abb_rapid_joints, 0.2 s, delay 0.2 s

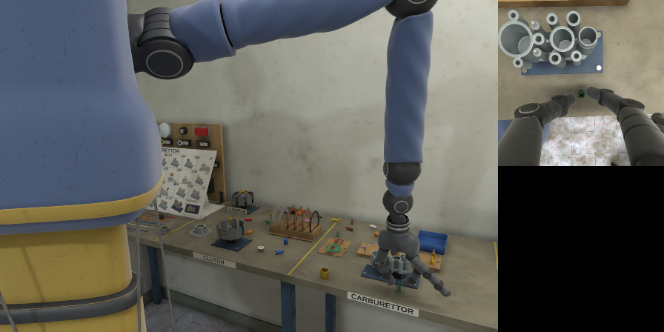R joints 47 108 -126 104 -5 -7 -150, 73 -858 44, 12 -11 -99, -65 -76 1, 70, tips 0 -20 177, 15 18 179, -15 126 155. Torso joints 929. Base. Camera -858 -369 632, 97 -7 -22, -8 -100 -4
MoveAbsJ [47.3,108.4,-126.1,103.8,-4.5,-6.5,-150.5], vmax, fine, tool0;
g_MoveTo 69.9;
Set_thumb [0.0,-20.2,176.5];
Set_index [15.2,18.3,178.6];
Set_middle [-15.2,126.2,155.4];
Set_torso [929.1];
Set_base [0.0,0.0,0.0];

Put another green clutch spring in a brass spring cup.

MoveAbsJ [43.3,106.7,-124.5,103.4,-2.2,-6.7,-149.1], vmax, fine, tool0;
g_MoveTo 70.0;
Set_thumb [0.0,-20.6,176.7];
Set_middle [-15.2,125.9,155.5];
Set_torso [925.5];
Set_base [-0.1,0.0,0.0];
